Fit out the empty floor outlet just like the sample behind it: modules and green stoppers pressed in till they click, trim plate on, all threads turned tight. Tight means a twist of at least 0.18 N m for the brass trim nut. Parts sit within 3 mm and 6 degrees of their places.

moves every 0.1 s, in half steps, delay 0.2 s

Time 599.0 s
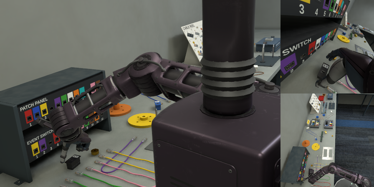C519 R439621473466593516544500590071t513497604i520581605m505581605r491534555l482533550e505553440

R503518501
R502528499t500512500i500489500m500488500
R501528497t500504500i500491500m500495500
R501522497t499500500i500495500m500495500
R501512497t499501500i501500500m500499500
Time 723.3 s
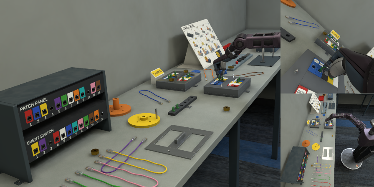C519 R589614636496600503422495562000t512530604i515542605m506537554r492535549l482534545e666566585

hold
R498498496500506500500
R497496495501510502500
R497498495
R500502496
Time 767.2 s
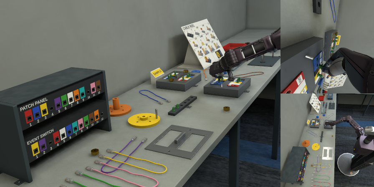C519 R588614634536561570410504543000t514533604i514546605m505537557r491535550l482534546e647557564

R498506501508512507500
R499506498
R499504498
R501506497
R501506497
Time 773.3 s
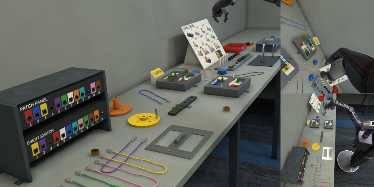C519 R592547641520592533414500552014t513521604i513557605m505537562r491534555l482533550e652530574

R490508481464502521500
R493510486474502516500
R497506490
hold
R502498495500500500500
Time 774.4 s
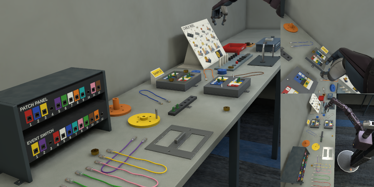C519 R589550635500600500415500553014t513521604i513557605m505537562r491534555l482533550e646532575

R506570395500482500500
R505578385498478501500
R506582382497478499500
R507584379497476499500
R507584379498476501500
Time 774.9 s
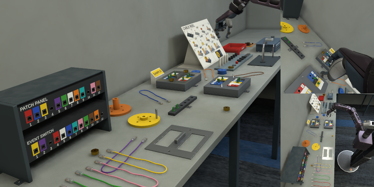C519 R590564616500600501409500542014t513521604i513557605m505537562r491534555l482533550e667538576

R507584379498476501500
R504582383500478500500
R504576392499480498500
R502562409497482499500
R502548431498486501500
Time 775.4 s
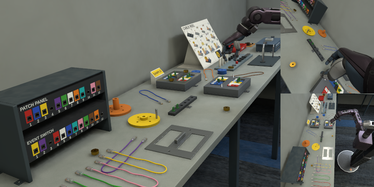C519 R591584587500600501403500524014t513521604i513557605m505537562r491534555l482533550e680548574

R502530456
R501514477500496500500
hold
R499500498
hold
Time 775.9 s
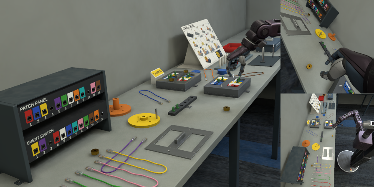C519 R592595572500600500401500514014t513521604i513557605m505537562r491534555l482533550e682551574

hold
hold
R497500499
hold
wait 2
R498520496
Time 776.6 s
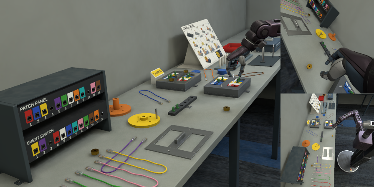C519 R592595573500600500401500514014t513521604i513557605m505537562r491534555l482533550e681551574

R498540496
R499562498
R499570498
R501564497e496514502
R501550497e496510502
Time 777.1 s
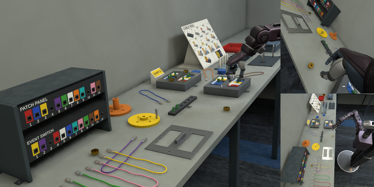C519 R591602572500600500401500514014t513521604i513557605m505537562r491534555l482533550e681553575

R499526498e498502501
hold
R499500498
hold
hold
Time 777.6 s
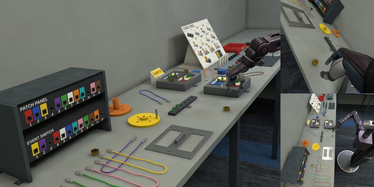C519 R591612572500600500401500514014t513521604i513557605m505537562r491534555l482533550e680555575

B500499502
B500496508
B499492518
B499487528
B498482537
B498478545
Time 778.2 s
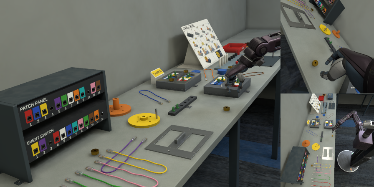C519 R590612572500600500401500511014t513521604i513557605m505537562r491534555l482533550e678555577

B498474553
B499470561
B499467568
B499465572
B498463578
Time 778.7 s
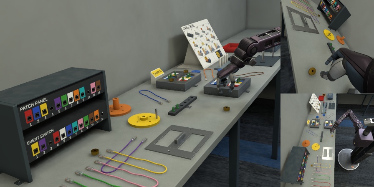C519 R580612571500600500400500494014t513521604i513557605m505537562r491534555l482533550e666555591

B498461580
B499460582
B499459584
B499459585
B499460583
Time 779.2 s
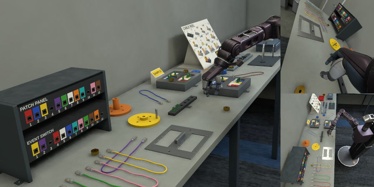C519 R565612565500600500406500466014t513521604i513557605m505537562r491534555l482533550e642555609

B499461582
B498463577
B498465572
B499468567
B499471561
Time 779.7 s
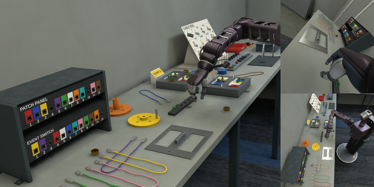C519 R550612554500600500420500440014t513521604i513557605m505537562r491534555l482533550e611555619

B499474554
B498478545
B498482538
B499486529
B499491519
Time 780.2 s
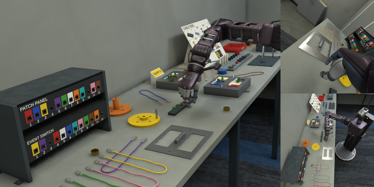C519 R542612544500600500435500424014t513521604i513557605m505537562r491534555l482533550e588555620

B500495509
hold
hold
hold
hold
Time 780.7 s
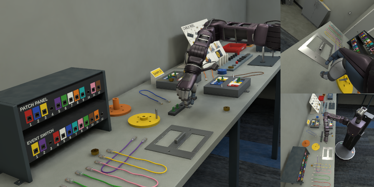C519 R540612541500600500440500420014t513521604i513557605m505537562r491534555l482533550e581555620

Re501512502
Re502522504
hold
hold
hold
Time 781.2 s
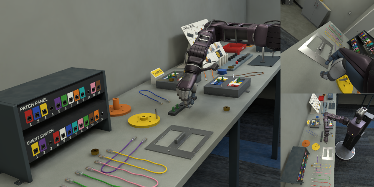C519 R540612541500600500440500420014t513521604i513557605m505537562r491534555l482533550e581557620

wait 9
R501498497
hold
R503498501500498500500
R512500519499486498500
R521500541500474496500
R534500570498458492500
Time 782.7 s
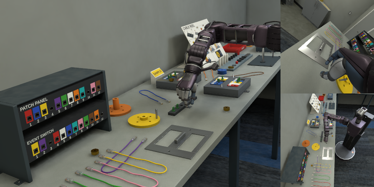C519 R540612541500600500441500420014t513521604i513557605m505537562r491534555l482533550e582558620

R546498591499444489500
R553498610498432488500
R557498617500426487500e560504532
R558498616502424486500e545500522
R558498616504422487500e532498515
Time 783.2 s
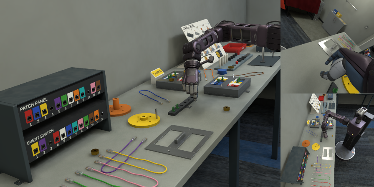C519 R550612562507600501479502402014t513521604i513557605m505537562r491534555l482533550e595559629

R558498616506422486500
R558498619509422486500
R559500618511424487500e479336468
R565500633514412488500e467304450
R575488661519386490500e450272427
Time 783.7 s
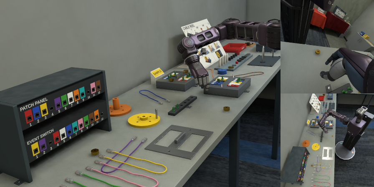C519 R563612587514599508532503405014t513521604i513557605m505537562r491534555l482533550e604557633

R581474677526360489500e422248399
R580472679529338487500e405262383
R576476675529328482500e405298383
R569482662526334480500e419352398
R560490636521366480500
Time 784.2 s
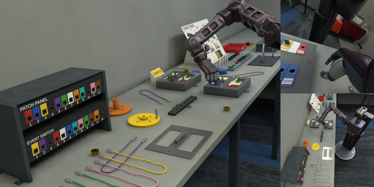C519 R578614614509597522563512423014t513521604i513557605m505537562r491534555l482533550e611536632

R546502591513424491500
R534512557506464499500
R521508532504482500500
R509502509
hold
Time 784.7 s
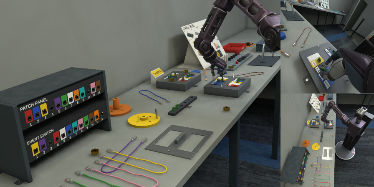C519 R589614640493593536599510494014t513521604i513557605m505537562r491534555l482533550e603516619

hold
R502500499500500500500
hold
hold
R499474498
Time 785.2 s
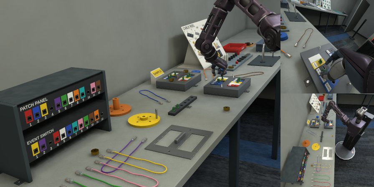C519 R589614641492593537599510496014t513521604i513557605m505537562r491534555l482533550e603516619

R499444498
R501412497
R503398496e541440463
R501406497e538448464
R499430498e527464474
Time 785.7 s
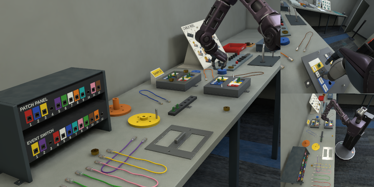C519 R589602641492593537599510496014t513521604i513557605m505537562r491534555l482533550e607510616

R499462498
hold
hold
hold
hold
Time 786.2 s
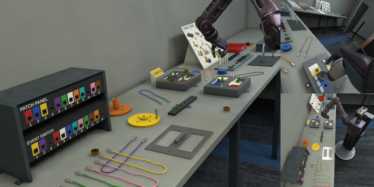C519 R589590641492593537599510496014t513521604i513557605m505537562r491534555l482533550e614501611

hold
R499500498
hold
hold
R498498496
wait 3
R499502498501502502500
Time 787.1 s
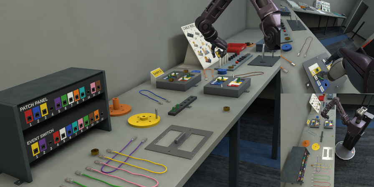C519 R589590641492593537599510496014t513521604i513557605m505537562r491534555l482533550e613501611

R495504496503506505500
R492506493503512510500e503508510
R487510489506518515500e507512514
R484514486507522519500e510516519
R480516483509528522500e508518520
R474516480509534525500e510520524
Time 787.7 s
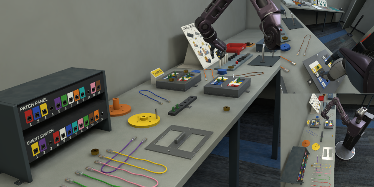C519 R587592640489591540598517487014t513521604i513557605m505537562r491534555l482533550e614502612

R469518476507540530500e509524527
R466520470506544533500e510528528
R464520465506552533500e511532530
R463518459504556534500e510536531
R458516454501562536500e510538531
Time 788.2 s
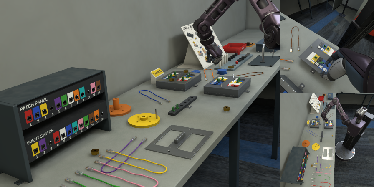C519 R580596635483585551582541460014t513521604i513557605m505537562r491534555l482533550e616507617

R454514447496568536500e510540531
R454512443493572533500e505544531
R453510436489576531500e503548532
R454510434485578528500e501552531
R455510431483578524500e497556529
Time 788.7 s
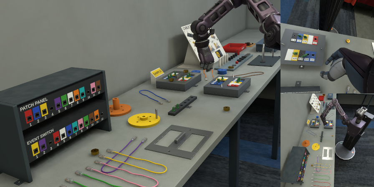C519 R569600623490581557535557426014t513521604i513557605m505537562r491534555l482533550e618517625

R458510429481576519500e493558526
R457508426479576516500e488562524
R455504422476574515500e483562520
R454500420472574512500e479562516
R454494416470572511500e477560512
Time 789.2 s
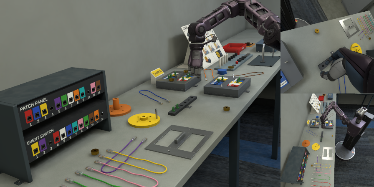C519 R559602606509589545472545415014t513521604i513557605m505537562r491534555l482533550e617530631

R455490415468570508500e472560508
R455486415467564506500e471556504
R456486417466560504500e465552498
R458486420468556503500e467550497
R462486423469552501500
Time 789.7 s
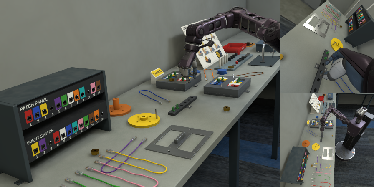C519 R548600585519598512426522437014t513521604i513557605m505537562r491534555l482533550e611545634

R464484426469548501500
R466482430470544502500
R469480433471540501500
R474478437473534500500
R478476444474530502500e470522486
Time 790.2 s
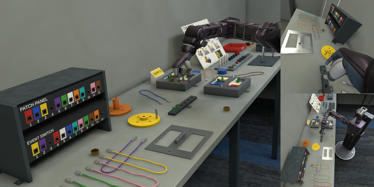C519 R538596567516596479406508468014t513521604i513557605m505537562r491534555l482533550e601557632

R479478452476526501500e478514489
R482478457479522502500
R488482464482516500500
R491484471487512500500
R494488480489510501500
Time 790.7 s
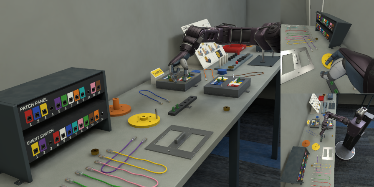C519 R532591554507590457401503489014t513521604i513557605m505537562r491534555l482533550e594563628

R498494488
hold
R501498497
hold
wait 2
B498498500
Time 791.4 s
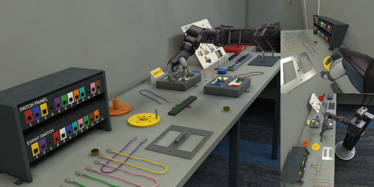C519 R531589550505587451400502494014t513521604i513557605m505537562r491534555l482533550e592565627

B493494500
B485488500
B477482500
R506498503 B470475499
B464470499
B459466499
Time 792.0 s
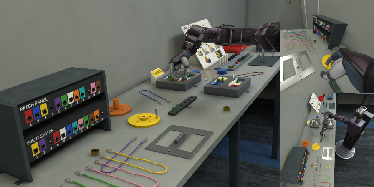C519 R535589556505587451400502494014t513521604i513557605m505537562r491534555l482533550e596565633

B454462500
B450459499
B448457499
B446455499
B445455500
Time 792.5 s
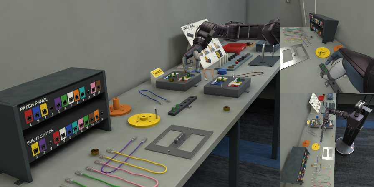C519 R550589581505587451400502495014t513521604i513557605m505537562r491534555l482533550e612565658

B445455499
B447457499
B450459499
B453462499
B458465499
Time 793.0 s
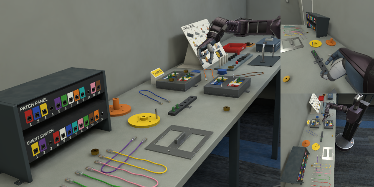C519 R571589613504587451400502495014t513521604i513557605m505537562r491534555l482533550e632565689

B464470500
B469474500
B476481500
B484487499
B491493500
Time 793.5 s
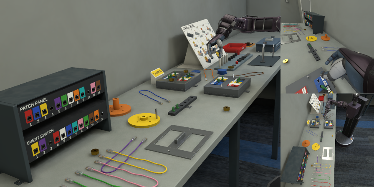C519 R586589636504587451400502495014t513521604i513557605m505537562r491534555l482533550e647565712

hold
hold
hold
hold
hold
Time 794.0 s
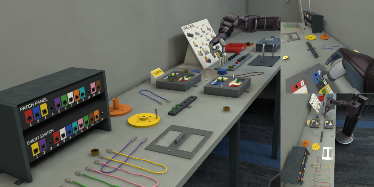C519 R589589641504587451400502495014t513521604i513557605m505537562r491534555l482533550e650565717

hold
hold
hold
R502526499
R502554499
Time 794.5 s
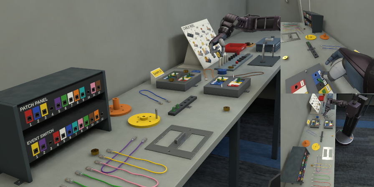C519 R589589641504587451400502495014t513521604i513557605m505537562r491534555l482533550e650565717

R502586499
R502602499
R502594499
R504570498
R504536498
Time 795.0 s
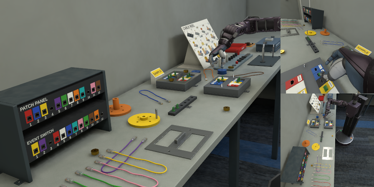C519 R589606641504587451400502495014t513521604i513557605m505537562r491534555l482533550e652567718

R502514499
hold
hold
hold
R502514499492514502500t500504500i500496500
R502528499487522505500
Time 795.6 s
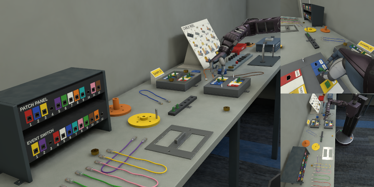C519 R589613641504587451400502495014t513521604i513557605m505537562r491534555l482533550e652570717

R504534498488518504500t500504500i500496500
R503528496t500504500i500496500
R501516497498502501500t500504500i500496500
Rt500504500i501496500
Rt500504500i501495500
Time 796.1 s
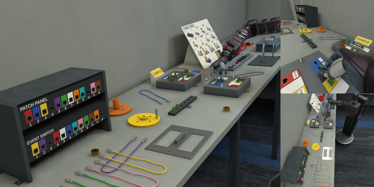C519 R589619641497583445400500506006t513526604i513552605m505537562r491534555l482533550e653571718

Rt500504500
Rt500504500i500496500
Rt500504500i500495500
Rt499504500
R501496497t500502499i501498499
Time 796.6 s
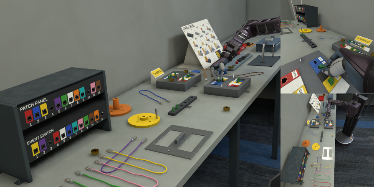C519 R589619641497583445400500506000t513531605i514547606m505537562r491534555l482533550e653572718

R501476497t500506497i501494497m500500499r500500499l501500499
R500452500502500499500t501508497i501493497m500500497r500500497l501500498
R494428505509500500500i501492497
R485420515518498500500m500500497l501500498
R467442536540496499500m500500497r500500498l500500498
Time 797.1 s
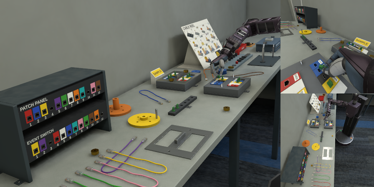C519 R589613641497584446400500506000t513533604i514545605m505537560r491534553l482533548e654570718

R451472557560492498500r500500498
R441492569573490498500
R440498570576490499500m500500498r500500498l500501498e449512463
R444502565572492500500e449490463
R449502558566494501500e459466474
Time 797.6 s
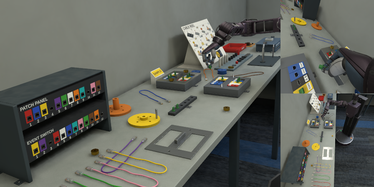C519 R579604654500599484400500501000t513533604i514545605m505537557r492534551l482533546e647570714

R450502560564494502500e464444478
R447500564567492503500m500500499r500501499l500501499e462436475
R445500567571492506500
R444502570573492507500
R444504570573492507500
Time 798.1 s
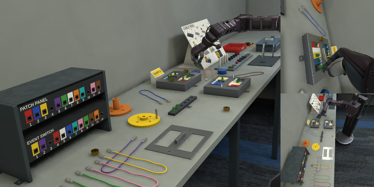C519 R566604672498592540400501494000t513533604i514545605m505537555r492534549l482534544e636562707

R446504569570490509500
R454506558561492509500
R465506545548494506500
R479504529534496505500e484494483
R491502514
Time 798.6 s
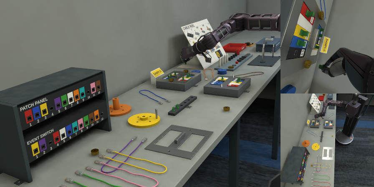C519 R553604690491556582401500489000t513533604i514545605m505537555r492535549l482535544e629558700

hold
R502500499500498500500
hold
hold
hold
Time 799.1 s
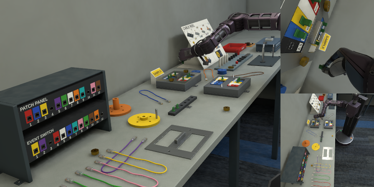C519 R550604693489547588401500487000t513533604i514545605m505537555r492535549l482535544e627558697

Rt502507498r500501499
R504500498
R506500499
hold
hold
hold
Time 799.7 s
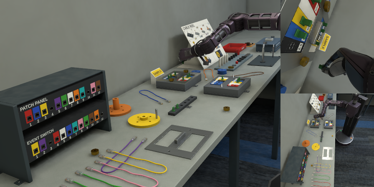C519 R551605693488547588401500487000t513533604i514545605m505537555r492536548l482535544e628558698

B500501499
B502505497
B504511493
B506518489
B507525484
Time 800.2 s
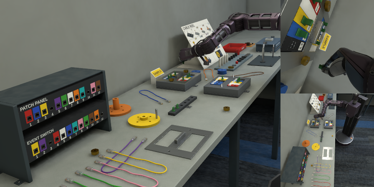C519 R551605693489547588401500487000t513533604i514545605m505537555r492536548l482535544e628558697

B510532480
B512538476
R501498497 B514543472
B515548469
B517553466
